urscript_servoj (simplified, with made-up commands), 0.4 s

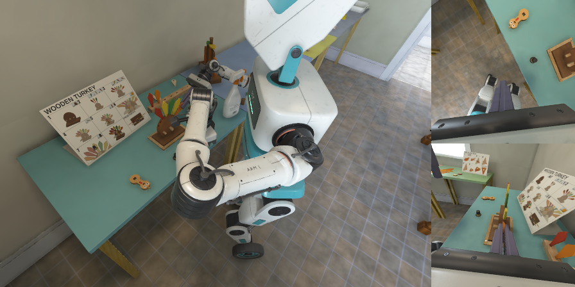R joints -17 36 26 123 -91 71 -46, 417 -265 129, 56 67 -48, 77 -64 -1, 4. L joints 106 31 -94 126 -76 86 -57, 315 83 183, 1 0 -100, 50 -87 0, 0. Torso joints 360. Base. Camera 306 578 820, -6 -65 -75, -100 1 7
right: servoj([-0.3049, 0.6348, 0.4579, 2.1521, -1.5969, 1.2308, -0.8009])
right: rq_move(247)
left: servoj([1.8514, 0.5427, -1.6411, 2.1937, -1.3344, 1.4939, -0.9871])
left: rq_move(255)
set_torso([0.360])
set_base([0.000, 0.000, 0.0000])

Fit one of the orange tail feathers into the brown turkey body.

right: servoj([-0.2927, 0.6322, 0.4299, 2.1469, -1.6174, 1.2161, -0.7935])
right: rq_move(255)
left: servoj([1.8497, 0.5453, -1.6415, 2.1894, -1.3338, 1.4944, -0.9939])
left: rq_move(254)
set_base([0.000, 0.000, 0.0003])
